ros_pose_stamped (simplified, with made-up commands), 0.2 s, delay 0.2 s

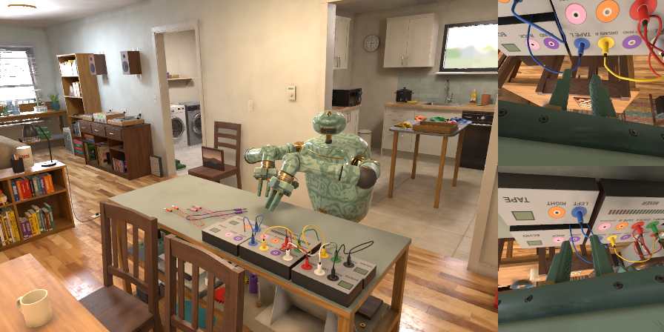R 593 33 186, 47 35 -81, -57 82 2, 27. L 684 207 203, 56 -4 -83, 9 100 1, 27. Base. Camera 1450 1242 758, -52 -81 -28, -83 55 -3
right_pose: {position: {x: 0.5931, y: 0.0334, z: 0.1859}, orientation: {x: -0.283, y: 0.908, z: 0.104, w: 0.291}}
right_gripper: {position: 0.0266}
left_pose: {position: {x: 0.6843, y: 0.2072, z: 0.2029}, orientation: {x: 0.045, y: 0.955, z: -0.009, w: 0.294}}
left_gripper: {position: 0.0266}
base: {forward: 0.0000, left: 0.0000, turn_left: 0.000}

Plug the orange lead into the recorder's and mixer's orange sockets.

right_pose: {position: {x: 0.5895, y: 0.0300, z: 0.1951}, orientation: {x: -0.283, y: 0.909, z: 0.104, w: 0.289}}
left_pose: {position: {x: 0.6789, y: 0.2078, z: 0.2114}, orientation: {x: 0.045, y: 0.955, z: -0.008, w: 0.292}}
base: {forward: -0.0001, left: 0.0000, turn_left: 0.000}
